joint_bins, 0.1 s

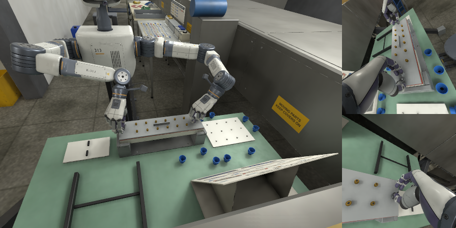R joints 106 6 -107 101 69 -90 119, 519 36 135, 1 -1 -100, 92 -39 1, 17, tips 14 36 121, 24 67 125, 6 68 125, -10 40 66, -21 39 60. L joints 82 75 -82 86 121 -74 -66, 515 400 129, 0 0 -100, -31 95 0, 30, tips 15 -24 124, 24 -68 125, 6 -69 125, -10 -41 62, -22 -39 55. Torso joints 632. Base. Camera 1084 98 690, -73 21 -65, 24 97 5

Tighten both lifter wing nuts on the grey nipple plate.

128 128 128 128 128 128 128 124 129 126 128 128 128 128 128 128 128 128 128 128 128 128 128 128 128 128 128 128 128 128 72 128 128 128 128 128 128 128 128 128 128 128 128 128 128 129 128 128 128 128
